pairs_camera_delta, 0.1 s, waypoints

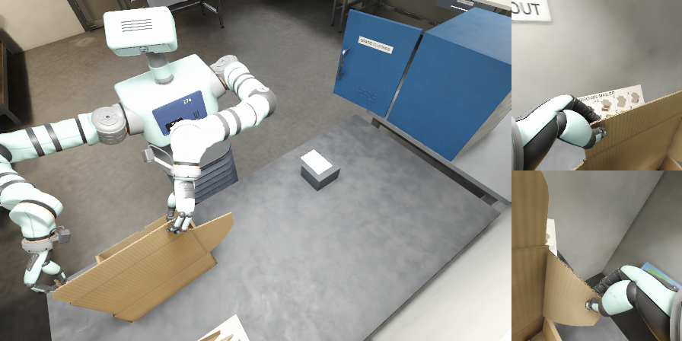R -479 286 630, 35 71 61, -57 68 -47, 0, tips 13 34 105, 17 43 105, 1 45 104. L -196 127 584, -50 76 40, -55 -64 54, 0, tips 13 -36 102, 17 -46 104, 4 -46 104. Base. Camera 925, -7 -60 -79

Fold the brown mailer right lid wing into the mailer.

R: position x=+1 y=+0 z=+0 rotation rx=+0.1 ry=-0.6 rz=-0.6 thumb thumb_x=+8 thumb_y=+29 thumb_z=-16 index index_x=-1 index_y=-19 index_z=-10 middle middle_x=+3 middle_y=-10 middle_z=-6 | L: position x=+0 y=+2 z=+3 rotation rx=-0.2 ry=+0.3 rz=+0.2 thumb thumb_x=+4 thumb_y=-22 thumb_z=-11 index index_x=+0 index_y=+18 index_z=-9 middle middle_x=+0 middle_y=+7 middle_z=-4 | base forward=+0 left=+0 turn_left=+0.0
